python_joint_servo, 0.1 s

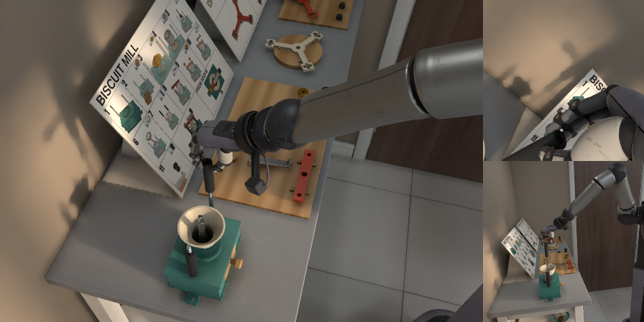R joints 147 1 -42 110 15 2 15, 461 -479 253, 13 -19 -97, 52 -82 22, 10, tips 12 26 104, 20 49 105, 4 48 105, -9 36 47. Torso joints 846. Base. Camera 668 -31 893, -32 -52 -79, -85 53 -1
arm.servo_j([2.560, 0.010, -0.738, 1.914, 0.256, 0.037, 0.258])
arm.gripper.move(0.010)
arm.move_thumb(0.012, 0.026, 0.104)
arm.move_index(0.020, 0.049, 0.105)
arm.move_middle(0.004, 0.048, 0.105)
arm.move_ring(-0.009, 0.036, 0.047)
torso.move(0.846)
base.move(0.000, 0.000, 0.000)

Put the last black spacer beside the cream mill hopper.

arm.servo_j([2.550, 0.022, -0.730, 1.915, 0.257, 0.050, 0.259])
arm.gripper.move(0.000)
arm.move_thumb(0.012, 0.041, 0.099)
arm.move_index(0.018, 0.040, 0.102)
arm.move_middle(0.004, 0.041, 0.102)
